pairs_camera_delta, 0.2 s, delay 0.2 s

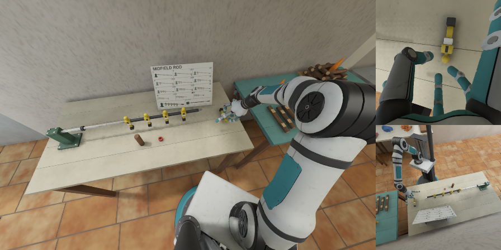R 267 -69 829, -32 29 90, 72 70 3, 42, tips 0 -29 147, 113 -37 129, 17 23 147, -17 24 146, -111 -36 131. Base. Camera 1563, 0 -55 -84

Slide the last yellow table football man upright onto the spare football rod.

position x=+10 y=+10 z=+16 rotation rx=-3.2 ry=-2.1 rz=-14.1 grip=+1 thumb thumb_x=+0 thumb_y=+0 thumb_z=+0 index index_x=+0 index_y=+0 index_z=+0 middle middle_x=+0 middle_y=+0 middle_z=+0 ring ring_x=+0 ring_y=+0 ring_z=+0 little little_x=-3 little_y=-1 little_z=-3 | base forward=+0 left=+0 turn_left=+0.0
